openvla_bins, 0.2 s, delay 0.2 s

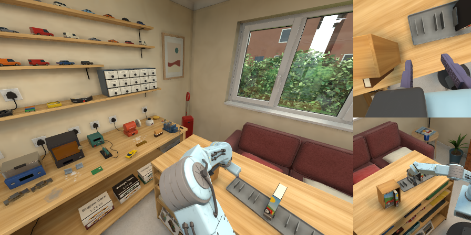R 275 280 696, 40 66 64, 61 33 -72, 55. Base. Camera 761, 0 -91 -41

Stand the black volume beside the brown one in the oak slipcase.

158 140 110 128 127 128 212 128 128 128
